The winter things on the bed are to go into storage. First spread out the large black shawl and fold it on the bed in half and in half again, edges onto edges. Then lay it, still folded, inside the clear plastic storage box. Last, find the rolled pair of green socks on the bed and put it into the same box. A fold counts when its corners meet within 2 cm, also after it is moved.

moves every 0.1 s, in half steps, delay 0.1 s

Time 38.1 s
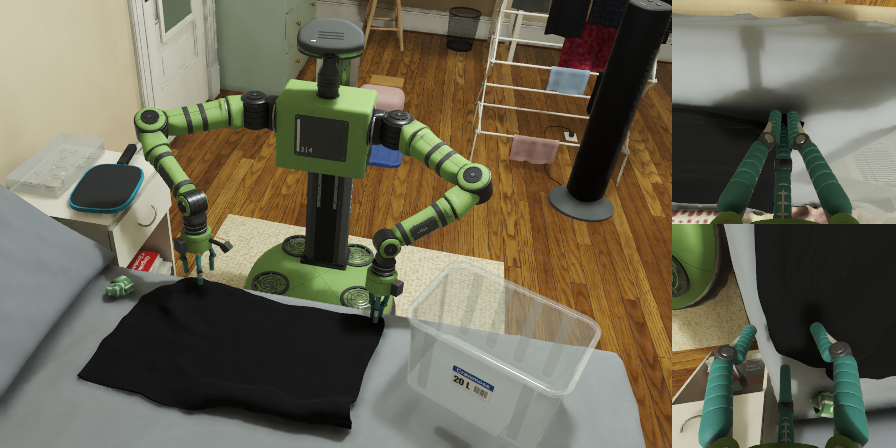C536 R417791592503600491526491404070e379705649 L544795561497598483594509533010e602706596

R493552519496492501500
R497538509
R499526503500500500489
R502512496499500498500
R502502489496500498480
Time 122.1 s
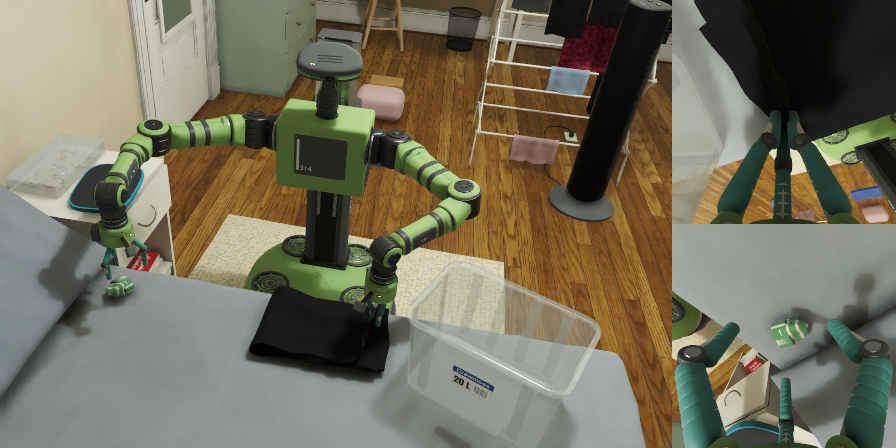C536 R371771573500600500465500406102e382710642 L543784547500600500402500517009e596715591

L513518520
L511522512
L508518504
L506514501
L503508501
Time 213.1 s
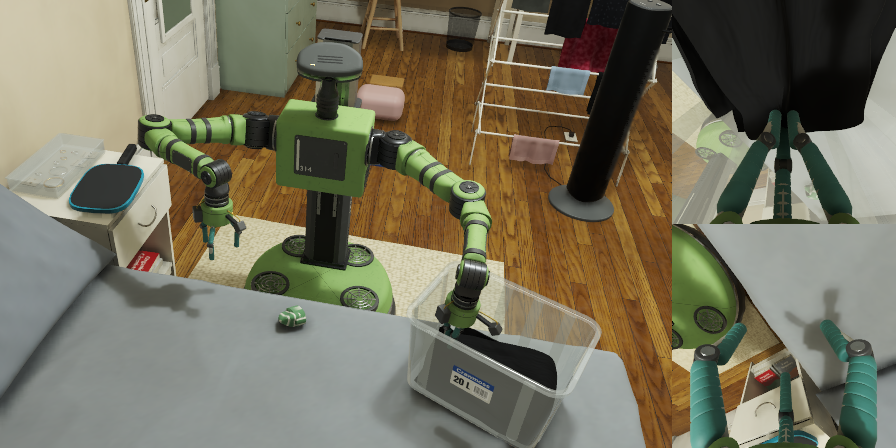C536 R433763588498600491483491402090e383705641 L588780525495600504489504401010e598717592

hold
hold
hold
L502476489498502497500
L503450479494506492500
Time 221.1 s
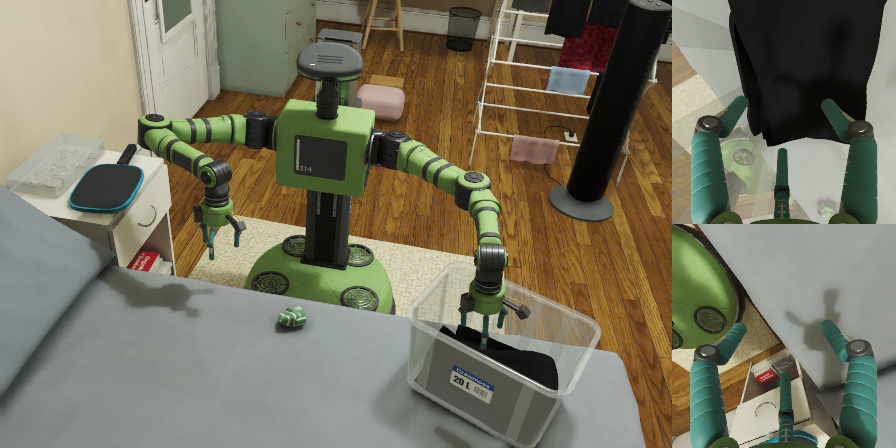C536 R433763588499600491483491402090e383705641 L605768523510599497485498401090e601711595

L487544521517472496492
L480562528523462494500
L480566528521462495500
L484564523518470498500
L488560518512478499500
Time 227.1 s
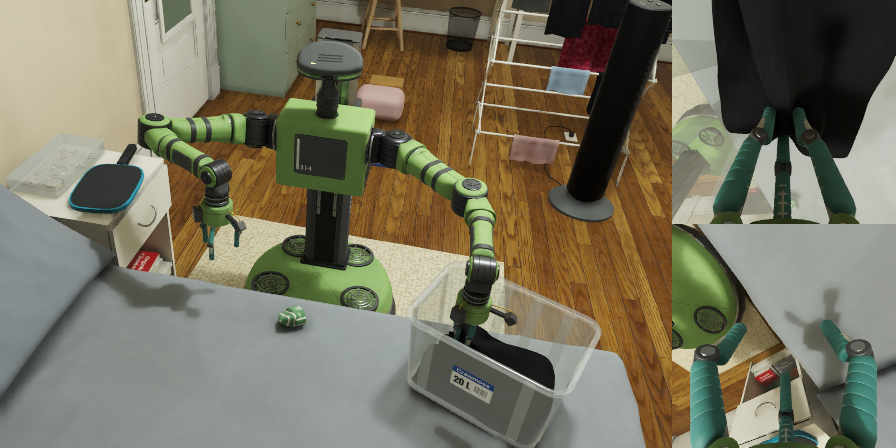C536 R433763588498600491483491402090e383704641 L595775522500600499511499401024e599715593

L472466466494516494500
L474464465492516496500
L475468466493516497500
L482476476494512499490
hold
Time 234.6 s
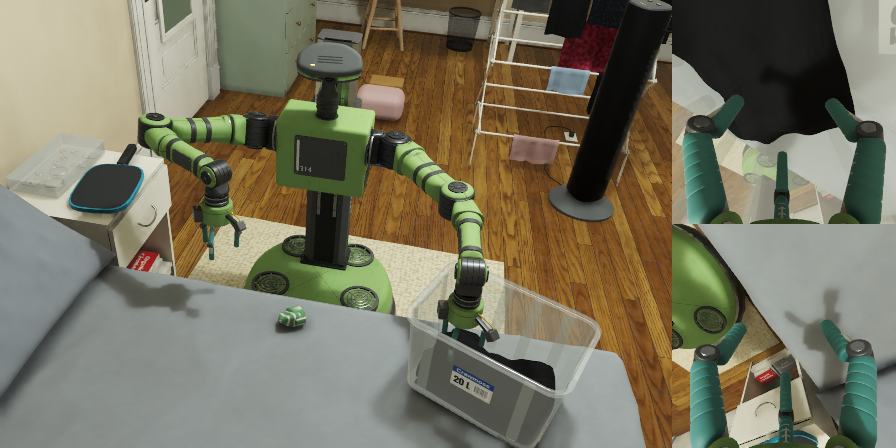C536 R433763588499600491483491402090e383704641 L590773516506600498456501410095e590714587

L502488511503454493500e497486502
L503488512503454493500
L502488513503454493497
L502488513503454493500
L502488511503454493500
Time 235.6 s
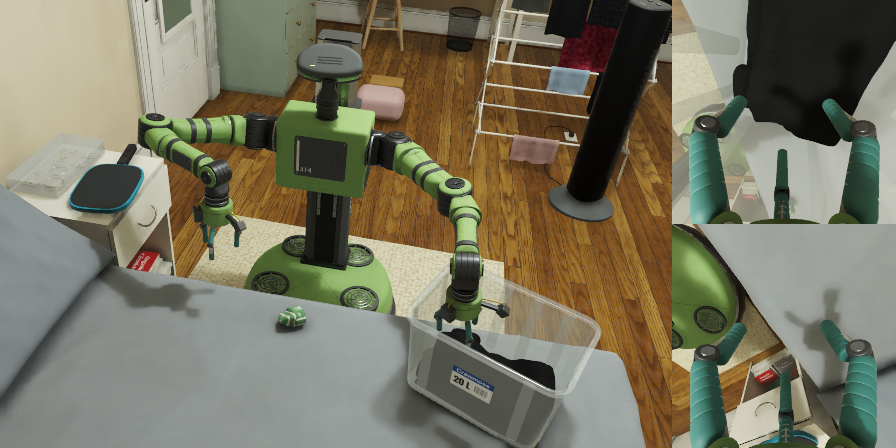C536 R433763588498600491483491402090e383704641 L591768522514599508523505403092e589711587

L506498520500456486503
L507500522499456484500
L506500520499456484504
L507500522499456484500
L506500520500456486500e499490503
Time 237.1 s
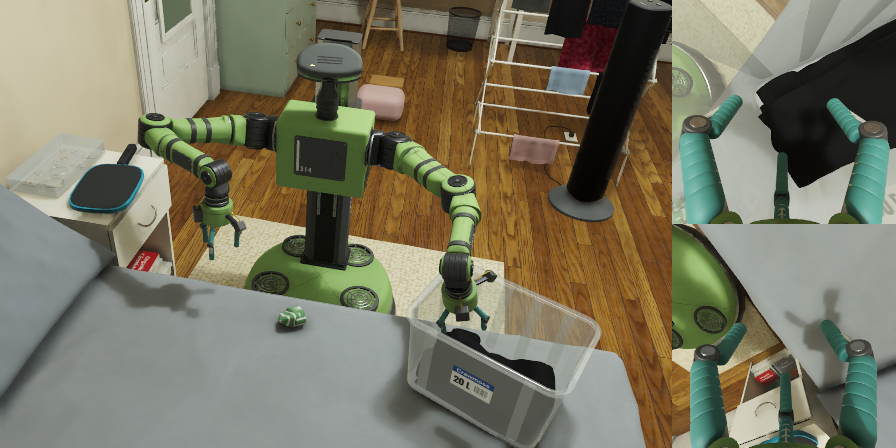C536 R433763588499600491483491402090e383704641 L595768532527594522583489446100e591710588

L499504496502514506492
L497508492501530512484
L496512491501540516500
L496514491500544517492
L495514489500544517500
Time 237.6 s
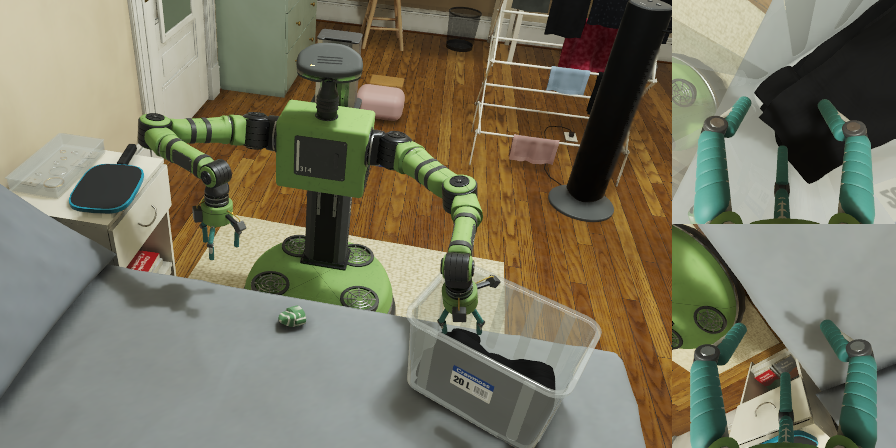C536 R433763588499600491483491402090e383704641 L594769530524595518572495430077e593711589

L493514490500544517491
L493514490500544517500
L493514490500544517491
L495512489500544517500
L495512489501544516491
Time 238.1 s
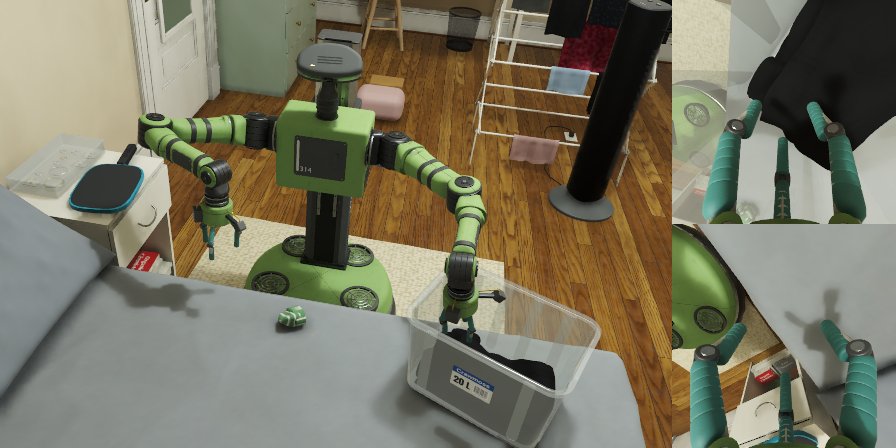C536 R433763588499600491483491402090e383704641 L593772528516598511545503411060e596712591

L493514490501542516500
L493514490500542517491
L493514490500544517500
L496514491500544517492
L493516490501540516500e494506499
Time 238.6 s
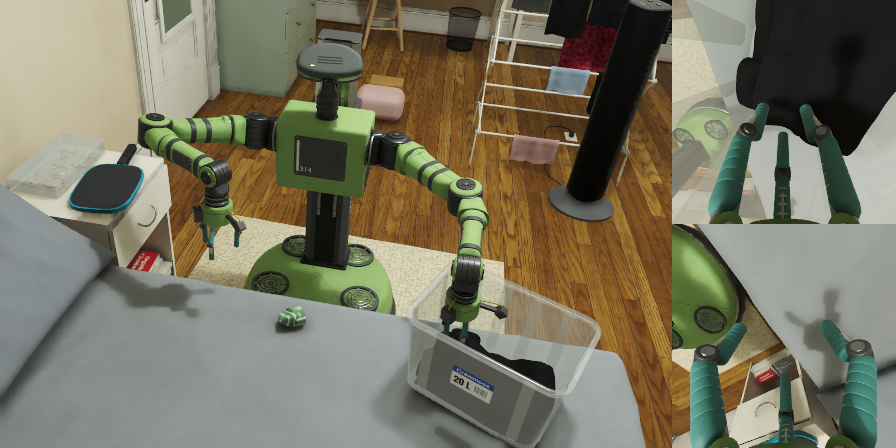C536 R433763588499600491483491402090e383704641 L591775526507599508514507401036e596714591

Re499508498 L494520492500534514500e493506497
L496528493499524513500
L498538497497514509500
L499544498497506507500
L500548500497502507500
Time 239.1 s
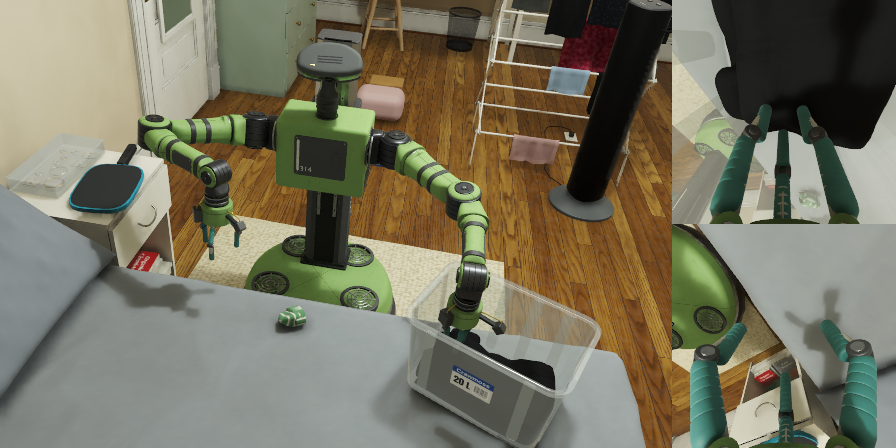C536 R433763588499600491484491402090e383705641 L591782525500600507496507400036e596717591

L501548502499500506500
L500544500499500506500
L500536500498500504500
L500528500
hold
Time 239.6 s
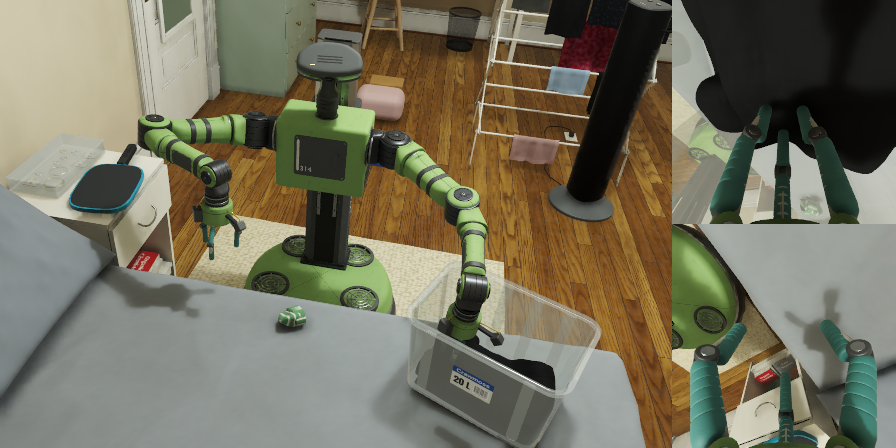C536 R433763588499600491483491402090e383705641 L590789525496600505496505400036e596721591

L502516499
hold
L502514499501500502500
hold
hold
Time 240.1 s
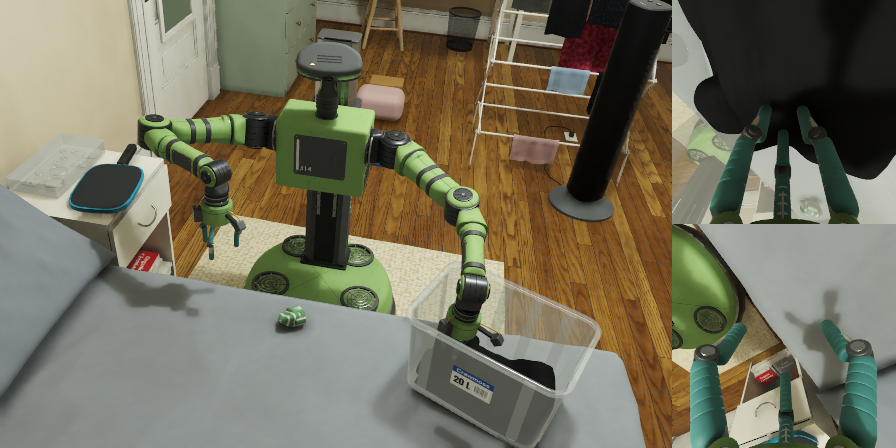C536 R432763588499600491483491402090e383705641 L591790525496600505496505400036e596721591

L503508505
L505504511
L510504518503500501500
L511506524
L513506527
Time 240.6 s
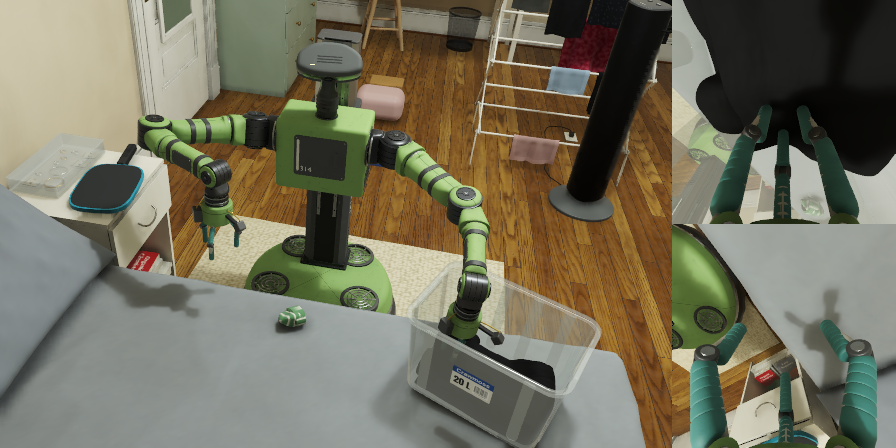C536 R433763588499600491483491402090e383705641 L591789527496600506496505400036e598721593

L513506527504500499500
L513506527
L513506527
L513506527504498499500
L513506527
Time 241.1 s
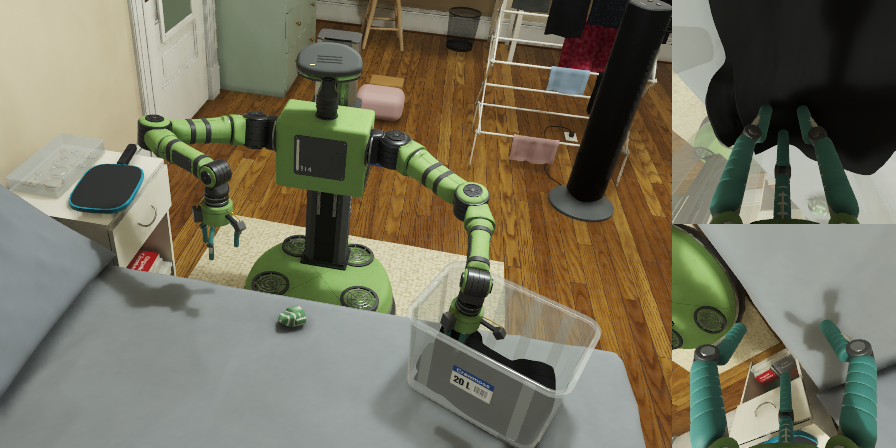C536 R433763588499600491483491402090e383705641 L594789532496600507495507400036e604720596

L510506522506498501500
L510508518504500499500
hold
L506506508
hold
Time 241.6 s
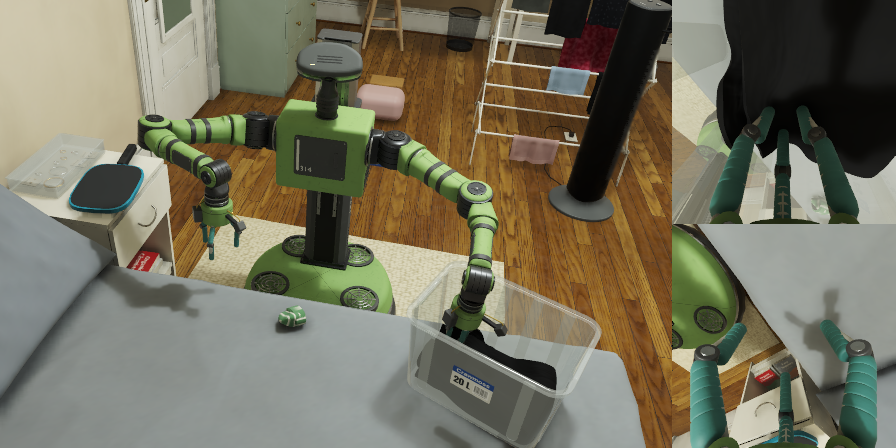C536 R433763588499600491483491402090e383705641 L595789534496600508495508400035e606720598

hold
hold
L504480499503498498500
L504456495504498495500e493476493
L505436489503496491500e489466488
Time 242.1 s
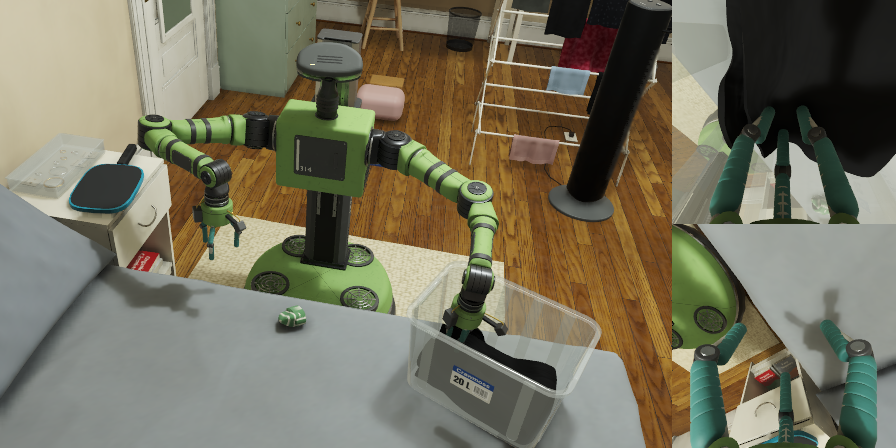C536 R433763588498600491484491402090e383705641 L595787534497600509496509400035e605719598

L502430489504492488512
L504436488502484484500
L504444488502474482523
L502450489501466480500
L502452489501462480512
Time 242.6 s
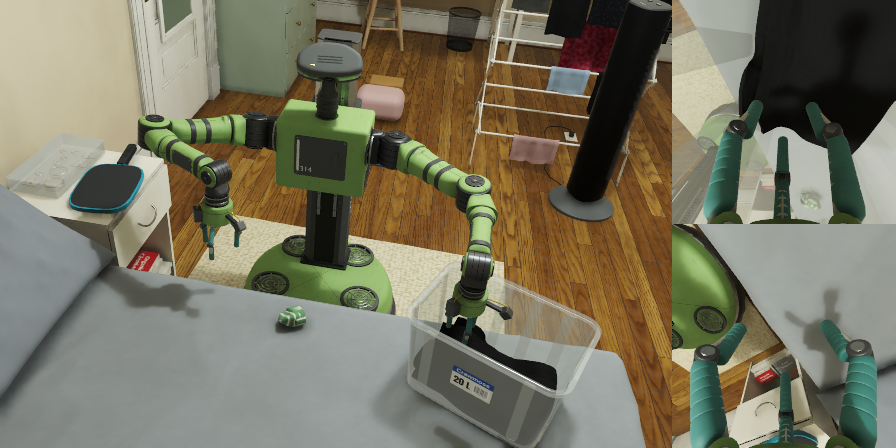C536 R433763588498600491483491402090e383705641 L596773532507599511510510401059e602713595

L502456492500460478500
L503460493500460478509
L501468497500458478500
L500474500501458480508
L499480506501458480500
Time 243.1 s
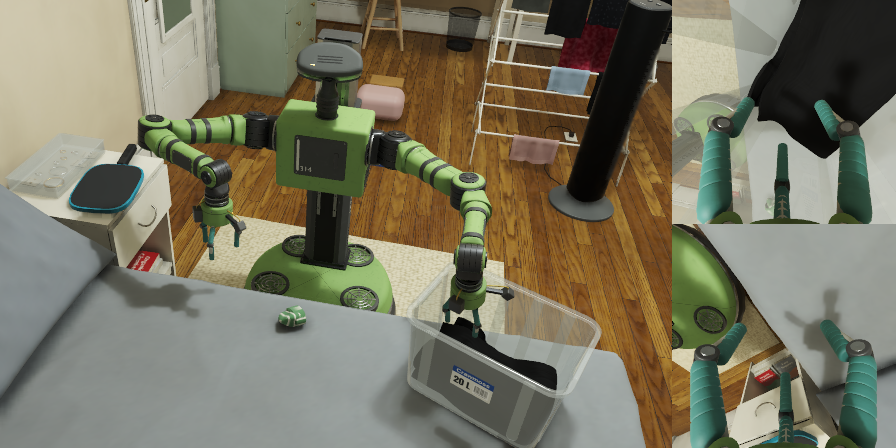C536 R433763588498600491483491402090e383705641 L596765530518597514541506409084e597709591

L498484508499458481507
L498484508499458481500
L498486508499458481508
L497486507500460483500
L497488507500464483500e477492487
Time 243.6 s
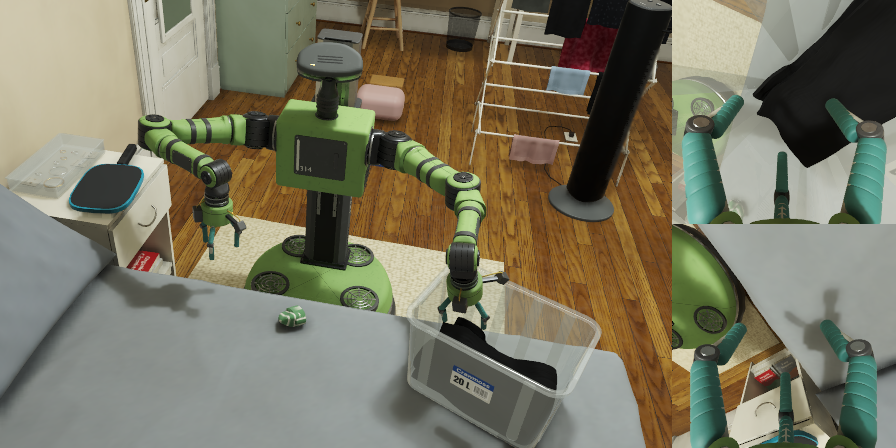C536 R433763588498600491483491402090e383705641 L596762532526594521567498426098e593708589

L497490507501470487500e479488490
L498492504501478490500e484492494
hold
hold
hold
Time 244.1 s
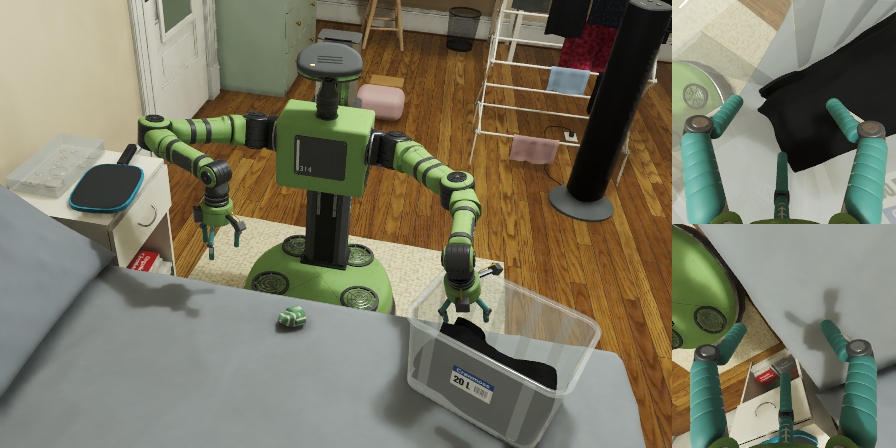C536 R433763588498600491483491402090e383705641 L595760533529592525577493437098e590707588

L501502497502514506496
L503504493504528509491
L503506491507540514500
L503506491507542514494
L502506489507542514500
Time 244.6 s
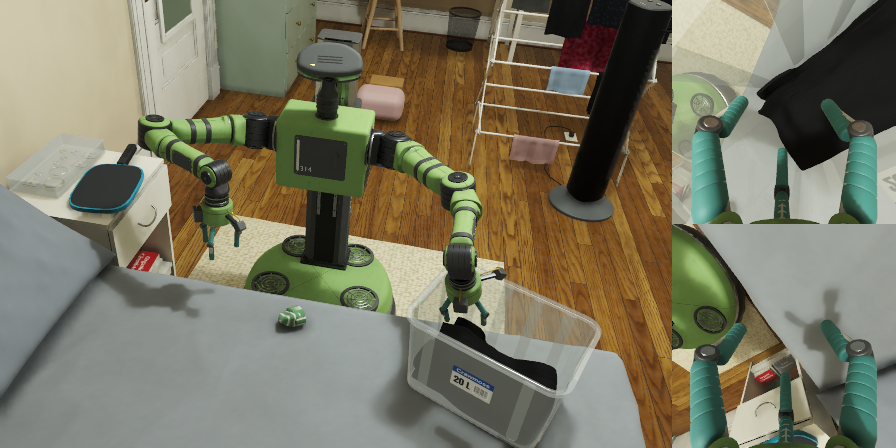C536 R433763588498600491483491402090e383705641 L596761532527593523564500423084e590708588

L503506491506544516494
L503506491507544517500
L503506491507544517494
L503506491508542516500
L502508492507542514496
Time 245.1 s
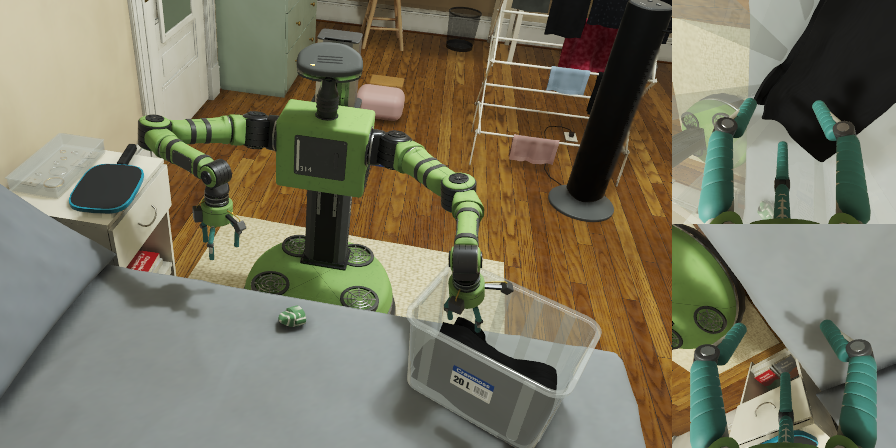C536 R433763588499600491483491402090e383705641 L597762530523595520536511407072e590709588

L504510495509542513500
L504514499509542513500
L507518503511542512500
L509524506512544511495
L510526508514544510500
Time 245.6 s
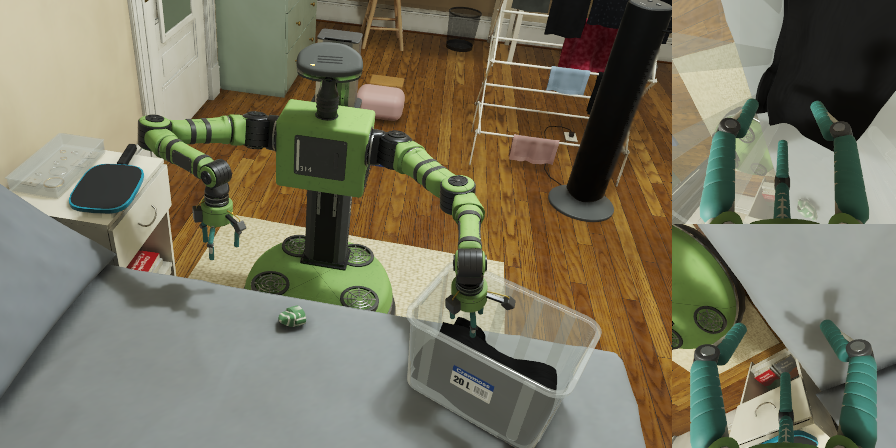C536 R433763588499600491483491402090e383705641 L597765529520596521504520402064e590710588

L511526509515544512500
L509526510515542512500
L509526510513542513496e502504503
L509526510512542511500e504508499
L511526509514542510497e501510502
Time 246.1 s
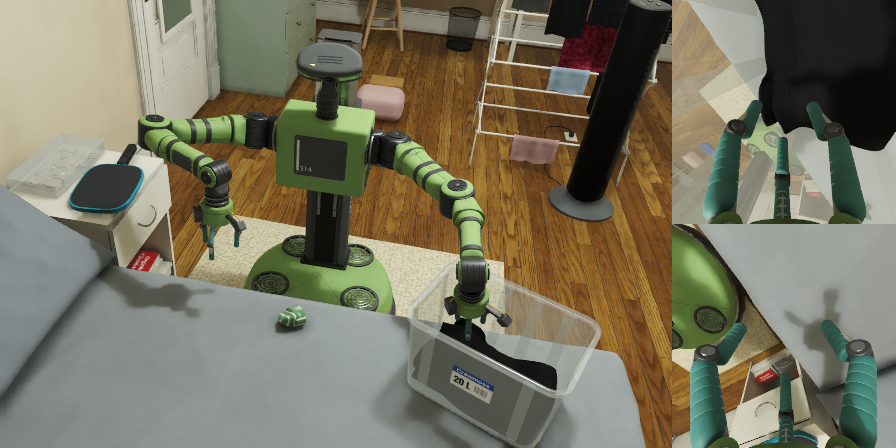C536 R433763588499600491483491402090e383705641 L600771532519595524471529409059e590713588

L508524509514540510500e502514499
L508524509513538508500e500512500
L507520507510532508500e503510501
Re502504499 L506514506506524506500e501506502
hold
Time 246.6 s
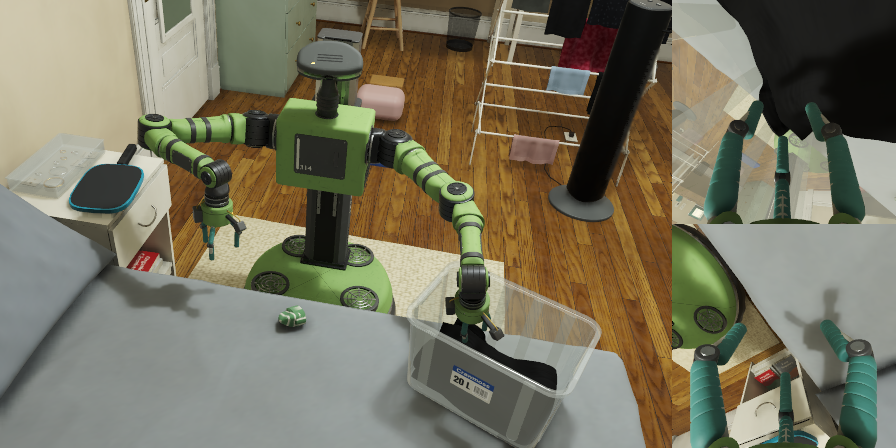C536 R433763588498600491484491402090e383705641 L602776533520594527447534422057e590715587

L501502502
hold
L500500500500500500500
hold
hold
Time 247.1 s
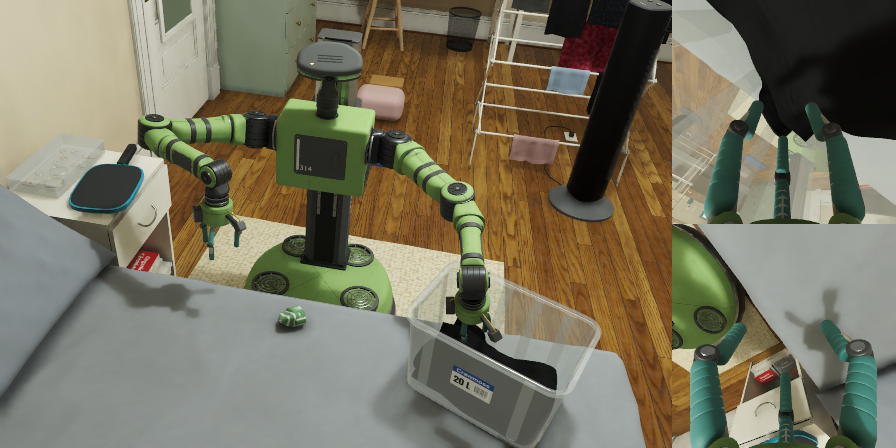C536 R433763588498600491484491402090e383705641 L602776533520594527445534424057e591715588

R534506479502500499500 L493502493495488503500
R571512459503500501503 L487504485487476506504
R602516441504500499500 L482506476480468509500
R610516438504500499503 L482508473478466510503
R608516439e586494406 L480504475478466510500
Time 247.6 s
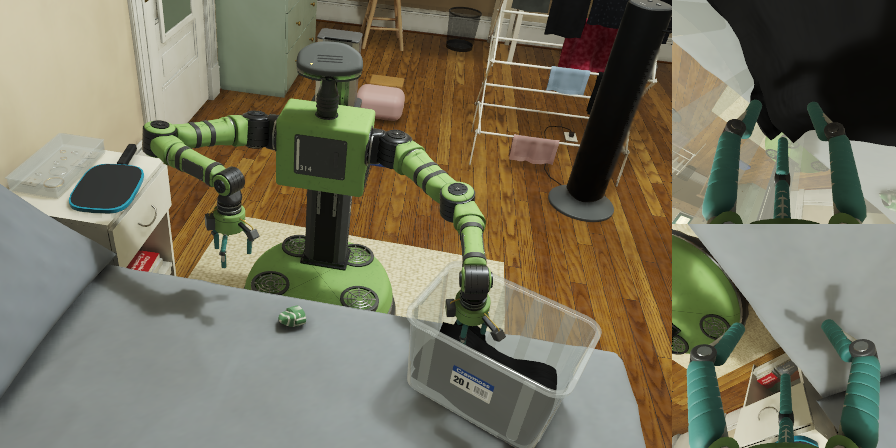C536 R446765579499600494483494402095e392704626 L599777530513597521456524413063e592715588

R608516439502500499500 L479504473480464509500
R607518437503500501500 L479504473480464509500
R608516439504500499503 L480506475480464509504
R608516439 L482504476478466510500
R608516439503500498500 L482504476480468509500e526496517
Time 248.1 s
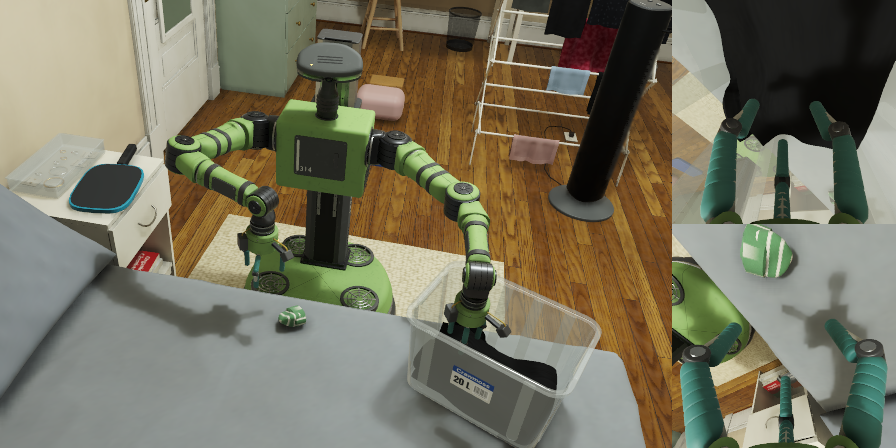C536 R469769566499600497483497401098e413705608 L595778525502600507480508402066e596716590

R607516437 L488502482486476507500
R607518437503500498503
R607516437
R602516444502500499500
R571510459
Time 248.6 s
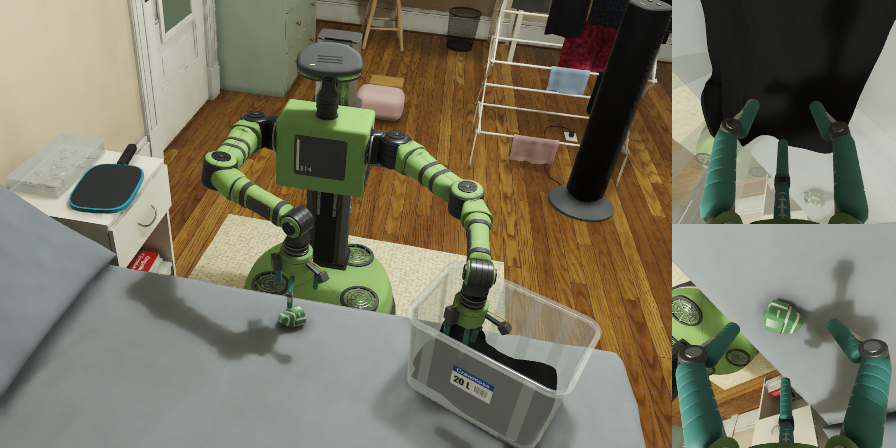C536 R492772553500600500483500401102e440710599 L593778522498600501490501400066e597716592

R537506480
R509502492499500498500 L498500501
R499500498
hold
hold
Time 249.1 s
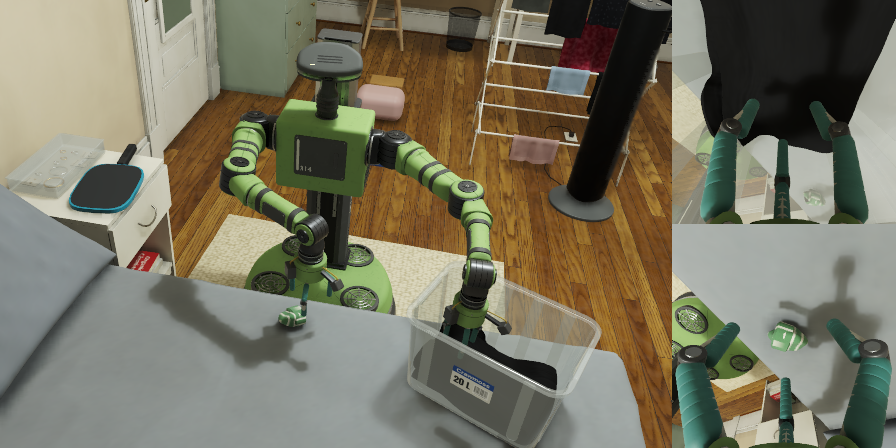C536 R497773550500600500483500401101e446711598 L593778523498600501490501400066e598716592

hold
R499500498
hold
R499500498
hold
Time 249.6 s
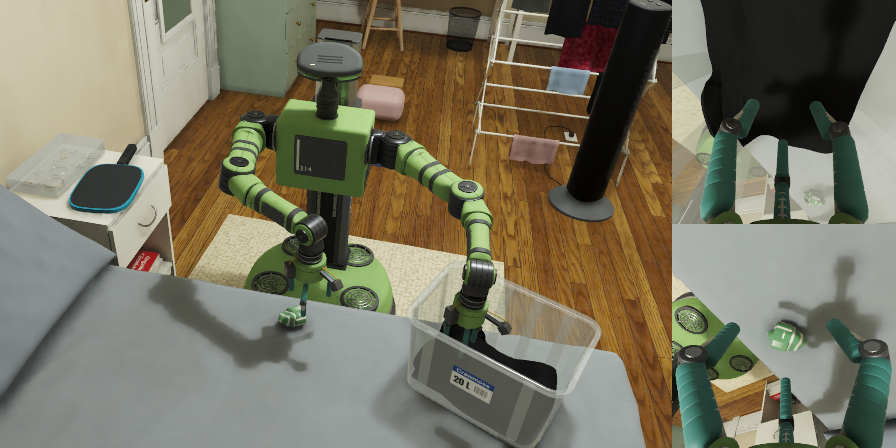C536 R497773550500600500483500401102e446711598 L593778523498600501490501400067e598716592

hold
R486526512500514500500 L500516500
R472554523500528500500 L500532500
R461578531500540500500 L498546501
R461582531500542500500 L498548501501500502500
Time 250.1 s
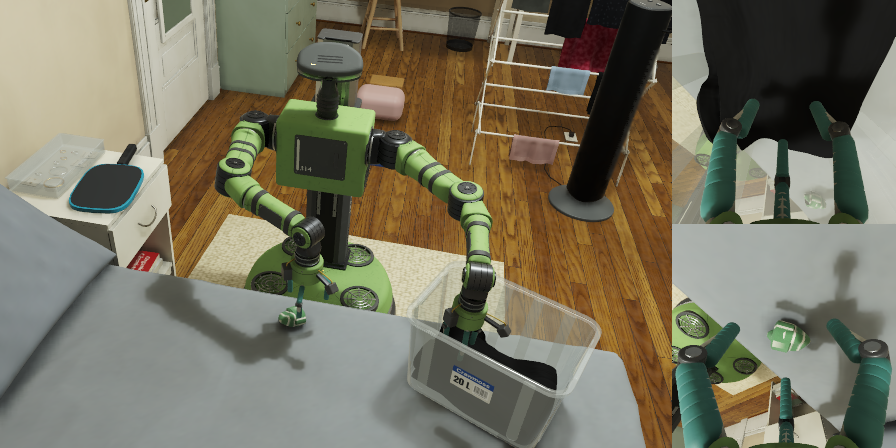C536 R493780553500600500471500404101e441714599 L593782523498600501490501400066e597718591

R467580527500536500500 L498548501
R476578521500526500500 L498546501501500502489
R485574513500516500500 L498532501
R493566507 L500516500500500500490
R498554504 L500504500500500500490
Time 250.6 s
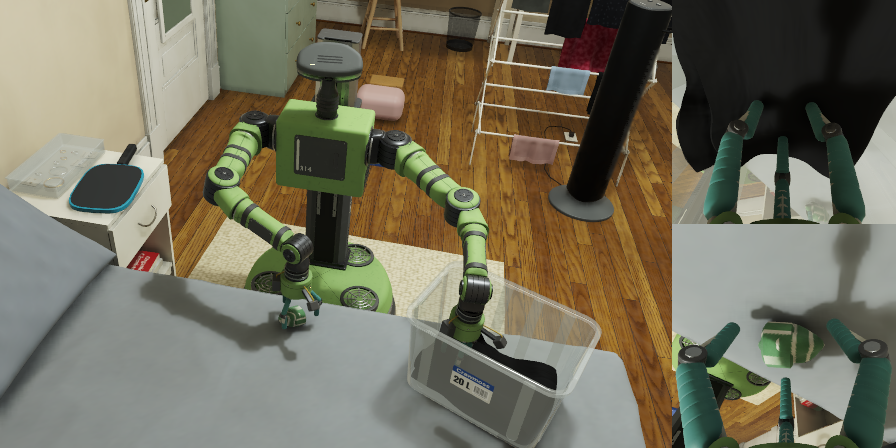C536 R488797557500600500453500412102e435722600 L593790523498600502490502400056e596722591

R500538500500500500478 L500502500500500500490
R499516498 L500502500500500500490
R500496500500500500460 L500502500500500500490
R500488500500500500464 L500502500500500500490
R499494498500500500469 L500504500501500502490
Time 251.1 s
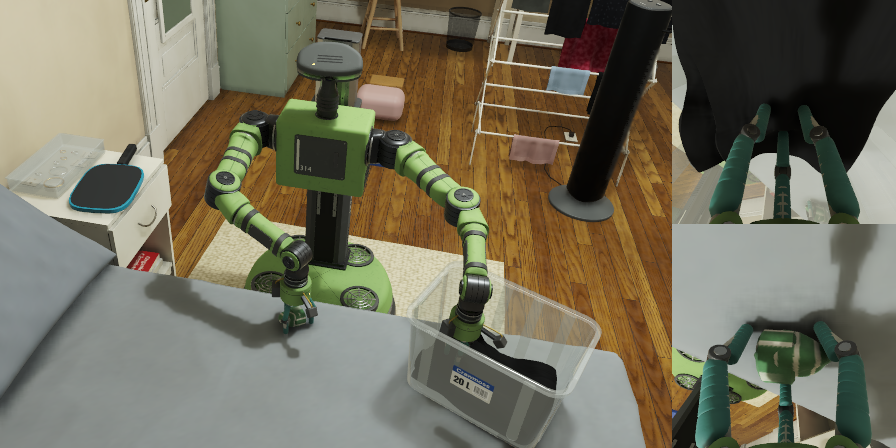C536 R488799558500600500453500412065e436723600 L593790523498600502490501400034e596722591

R499496498 L500504500501500502490
L500502500501500502490
L500502500500500500490
L500502500500500500490
L501502502500500500490
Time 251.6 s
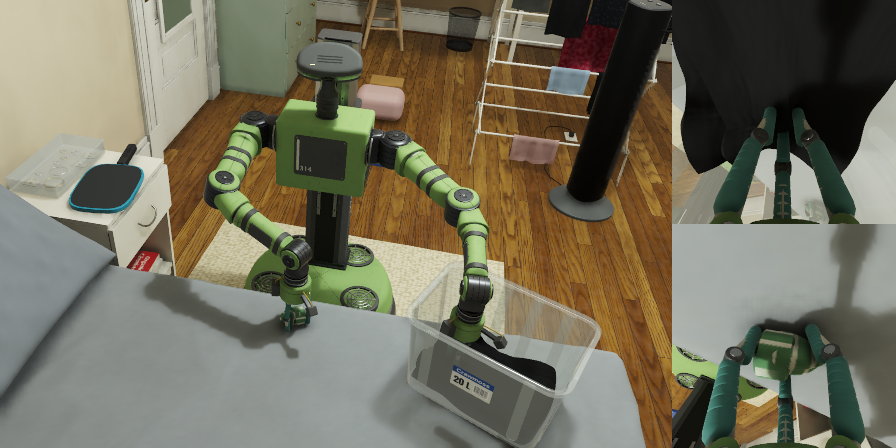C536 R488799557500600500453500412058e436723600 L593790523497600502490501400022e596722591

L501502502
hold
hold
R502500499500500500490 L500504500502500499500
R502500499500500500490
